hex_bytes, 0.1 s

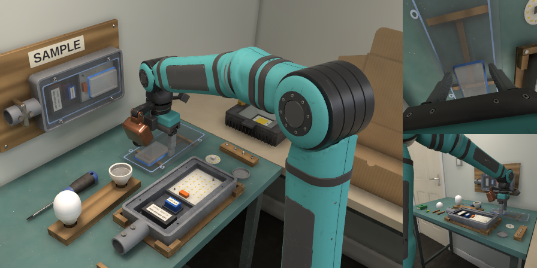R -83 721 1020, 0 100 0, 80 0 -59, 76. Camera 751, 3 55 83, 100 -5 0

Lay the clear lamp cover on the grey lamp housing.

7FB8018018008008004F2
